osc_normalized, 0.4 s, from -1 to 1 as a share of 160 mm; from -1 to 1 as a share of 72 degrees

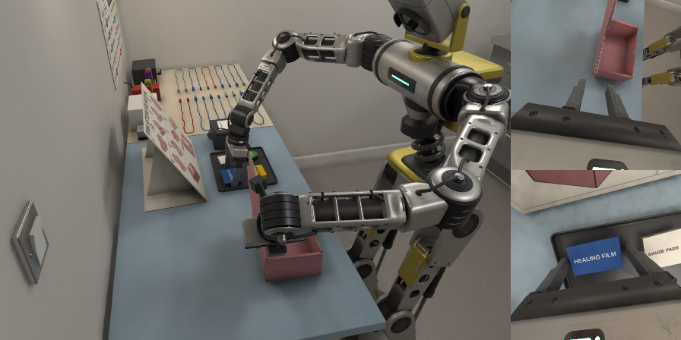R 495 -314 21, 23 -1 -97, -3 -100 0, 104. L 541 249 204, -10 -60 -79, -99 15 2, 37. Base. Camera 744 890 789, -23 -82 -52, -96 29 -3

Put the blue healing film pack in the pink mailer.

[0.000, 0.000, 0.000, 0.000, 0.000, 0.000, -0.50, 0.000, 0.000, 0.000, 0.000, 0.000, 0.000, 0.33, 0.000, 0.000, 0.000]
